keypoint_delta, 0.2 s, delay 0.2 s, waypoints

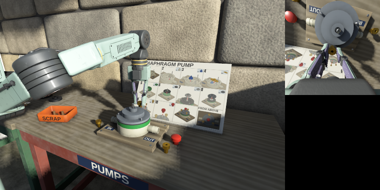R -15 247 653, 0 100 0, -97 0 24, 22. Base. Camera 372, 0 33 95, 100 1 0

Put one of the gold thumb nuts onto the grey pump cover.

R501501500470500476529500525 B501500500
